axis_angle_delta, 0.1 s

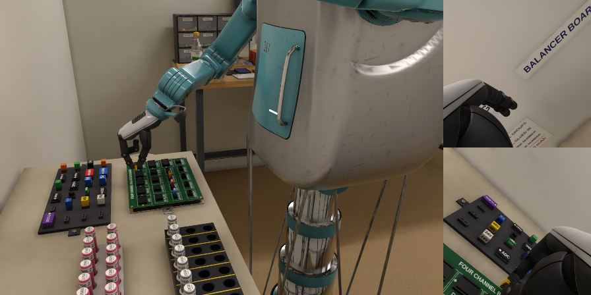R 394 -207 77, 4 0 -100, 100 -4 4, 0, tips 15 40 124, 16 55 125, 7 45 63. L 516 -36 506, 0 0 -100, -100 0 0, 96, tips 15 12 123, 21 -106 124, 4 -106 125. Base. Camera 397 654 476, -23 -89 -39, -97 25 0

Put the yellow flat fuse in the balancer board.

right position: -3.9 -2.8 -0.4; rotation: -0.11 -0.43 -0.89 1.1; thumb: 0.1 0.8 -0.3; index: 0.1 -0.8 -0.3; middle: 0.0 0.0 0.0
left position: 0.0 0.0 0.0; rotation: 0.07 -1.00 -0.02 0.1
base: 0.0 0.0 0.0
